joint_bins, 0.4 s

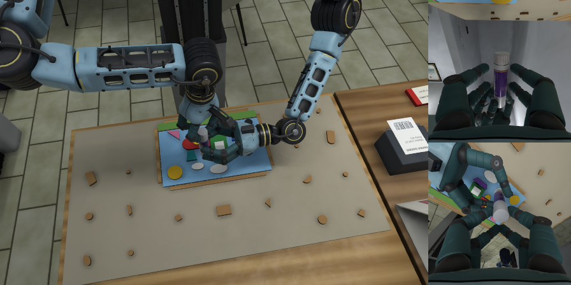R joints 66 23 -97 111 65 -89 141, 325 -39 197, -3 -10 -99, 63 -77 6, 18, tips 19 -15 129, 19 19 130, -19 5 130, -19 -5 130. L joints 11 26 -54 69 -39 58 -38, 340 -24 142, 0 -100 -2, 100 0 0, 34, tips 19 25 131, 19 -25 131, -19 -25 131, -19 25 131. Torso joints 872. Base. Camera 723 -53 805, -50 7 -86, 17 99 -2

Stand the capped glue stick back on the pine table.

127 136 126 136 125 129 129 5 128 128 129 128 129 129 128 130 129 128 127 129 123 146 135 135 134 140 126 182 128 147 128 128 109 128 128 109 128 128 147 128 128 128 128 128
